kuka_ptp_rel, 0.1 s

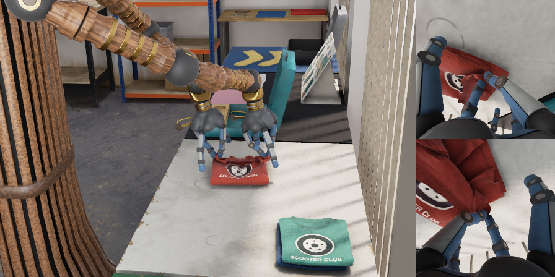R joints -22 58 -82 44 50 -69 53, 657 289 61, 20 0 -98, 93 33 19, 0, tips 0 -9 180, 115 0 177, 0 9 183, -116 0 177. L joints 81 56 -130 120 30 -73 40, 473 276 61, 21 0 -98, -93 32 -19, 0, tips 0 7 182, 115 0 177, -1 -11 183, -116 0 177. Torso joints 539. Base. Camera 716 -1584 911, -13 91 -39, 99 13 -3

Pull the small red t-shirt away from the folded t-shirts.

R: PTP_REL {A1 -1.28, A2 -0.06, A3 0.19, A4 -1.90, A5 0.04, A6 0.76, A7 -0.65}
L: PTP_REL {A1 0.04, A2 -0.15, A3 -0.21, A4 -0.74, A5 -0.12, A6 0.62, A7 -0.26}
